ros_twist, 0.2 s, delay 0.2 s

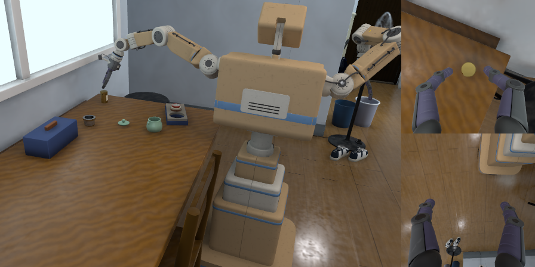R 336 -381 193, -10 0 -100, 0 100 0, 126, tips 0 -74 146, 0 74 147. L 97 886 106, -22 37 -90, 87 50 0, 60, tips 0 39 146, 0 -38 146. Base. Camera -1460 -138 698, 87 26 -43, 32 -95 7

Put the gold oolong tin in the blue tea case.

right_twist: {linear: {x: 0.000, y: 0.000, z: 0.000}, angular: {x: 0.00, y: 0.00, z: 0.00}}
right_gripper: {position: 0.126}
right_thumb: {thumb_x: 0.000, thumb_y: 0.000, thumb_z: 0.000}
right_index: {index_x: 0.000, index_y: 0.000, index_z: 0.000}
left_twist: {linear: {x: 0.000, y: 0.001, z: -0.084}, angular: {x: 0.00, y: 0.00, z: -0.04}}
left_gripper: {position: 0.049}
left_thumb: {thumb_x: 0.000, thumb_y: 0.000, thumb_z: 0.000}
left_index: {index_x: 0.000, index_y: 0.000, index_z: 0.000}
cmd_vel: {linear: {x: 0.000, y: 0.000}, angular: {z: 0.00}}
